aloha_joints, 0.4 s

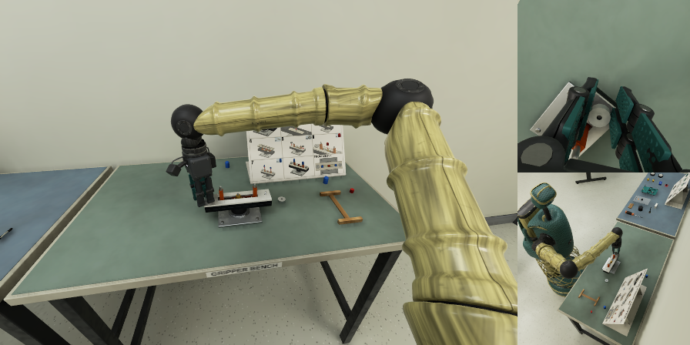R joints 117 27 76 106 113 83 -35, 663 22 92, -1 0 -100, 95 33 -1, 27. Torso joints 466. Head -14 32. Camera 137 -22 487, 82 -21 -53, -24 -97 0
[2.038, 0.474, 1.321, 1.845, 1.974, 1.448, -0.611, 0.24, 0.466, -0.247, 0.556]

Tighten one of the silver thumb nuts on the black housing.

[2.123, 0.440, 1.200, 1.811, 2.041, 1.371, 0.203, 0.17, 0.467, -0.246, 0.556]
